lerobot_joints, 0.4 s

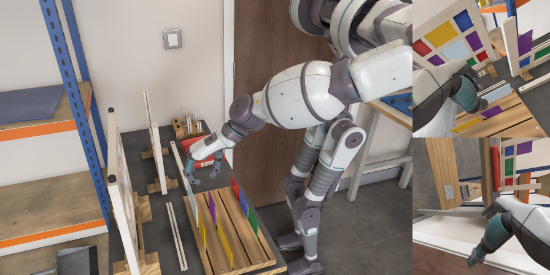R joints -39 6 -5 134 -28 -38 -25, 299 -269 -20, 37 -63 -69, 86 52 -1, 119, tips 21 -14 152, 30 130 154, 6 130 154. L joints -51 110 29 122 36 -41 90, 573 370 179, 4 -10 -99, -99 -14 -3, 32, tips 21 -32 153, 30 -84 155, 6 -84 155. Torso joints 568. Base. Camera 643 1110 774, -9 -85 -53, -99 13 -4
{"right_j1.pos": -38.6, "right_j2.pos": 6.3, "right_j3.pos": -4.7, "right_j4.pos": 134.1, "right_j5.pos": -27.9, "right_j6.pos": -37.8, "right_j7.pos": -25.4, "right_grip.pos": 100, "right_thumb_x.pos": 21.4, "right_thumb_y.pos": -13.7, "right_thumb_z.pos": 151.9, "right_index_x.pos": 29.9, "right_index_y.pos": 129.7, "right_index_z.pos": 153.6, "right_middle_x.pos": 5.8, "right_middle_y.pos": 130.3, "right_middle_z.pos": 154.5, "left_j1.pos": -51.1, "left_j2.pos": 110.0, "left_j3.pos": 29.0, "left_j4.pos": 122.4, "left_j5.pos": 35.7, "left_j6.pos": -41.2, "left_j7.pos": 90.1, "left_grip.pos": 27, "left_thumb_x.pos": 21.4, "left_thumb_y.pos": -31.7, "left_thumb_z.pos": 153.0, "left_index_x.pos": 29.8, "left_index_y.pos": -83.8, "left_index_z.pos": 154.8, "left_middle_x.pos": 6.1, "left_middle_y.pos": -83.9, "left_middle_z.pos": 154.6, "t1.pos": 568.4, "forward.pos": 0.0, "left.pos": 0.0, "turn_left.pos": 0.0}

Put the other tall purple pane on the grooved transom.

{"right_j1.pos": -38.5, "right_j2.pos": 6.3, "right_j3.pos": -4.7, "right_j4.pos": 134.1, "right_j5.pos": -27.9, "right_j6.pos": -37.8, "right_j7.pos": -25.4, "right_grip.pos": 100, "right_thumb_x.pos": 21.2, "right_thumb_y.pos": -13.5, "right_thumb_z.pos": 151.9, "right_index_x.pos": 30.0, "right_index_y.pos": 129.5, "right_index_z.pos": 153.6, "right_middle_x.pos": 5.7, "right_middle_y.pos": 130.2, "right_middle_z.pos": 154.5, "left_j1.pos": -54.9, "left_j2.pos": 108.2, "left_j3.pos": 25.3, "left_j4.pos": 120.5, "left_j5.pos": 25.8, "left_j6.pos": -37.1, "left_j7.pos": 96.2, "left_grip.pos": 27, "left_thumb_x.pos": 21.2, "left_thumb_y.pos": -31.8, "left_thumb_z.pos": 153.0, "left_index_x.pos": 29.8, "left_index_y.pos": -83.7, "left_index_z.pos": 154.8, "left_middle_x.pos": 5.9, "left_middle_y.pos": -84.5, "left_middle_z.pos": 154.3, "t1.pos": 568.3, "forward.pos": 0.0, "left.pos": 0.0, "turn_left.pos": 0.0}
